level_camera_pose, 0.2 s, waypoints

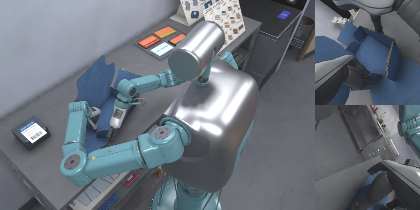R -175 981 744, -19 98 9, -34 2 -94, 96, tips 15 -7 123, 21 104 125, 4 106 126. L -299 995 793, -26 97 -1, -39 -12 -91, 0, tips 11 -39 124, 21 -51 126, 5 -51 123. Base. Camera 1040, 1 73 68, 100 -2 0
R456745436481598509466502406096t500500500i500500500m500500500 L425749448474597499461488409000t500500500i500500500m500500500 B500500500

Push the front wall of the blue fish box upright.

R456745436481598509465502407094t498507501i500498500m500497500 L426751448476597497461487409000t507469486i498521490m500505498
